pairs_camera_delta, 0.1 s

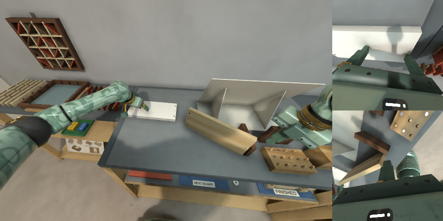R 362 103 410, -15 61 78, 56 70 -45, 0. L -160 -22 698, 18 29 94, -93 -27 26, 100. Base. Head 5 46. Camera 526, 0 -70 -71

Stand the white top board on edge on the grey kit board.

R: position x=+0 y=-1 z=+2 rotation rx=-0.1 ry=+0.0 rz=+0.0 | L: position x=-13 y=+28 z=-10 rotation rx=-4.6 ry=-2.0 rz=+0.7 grip=+1 | base forward=+0 left=+0 turn_left=+0.0
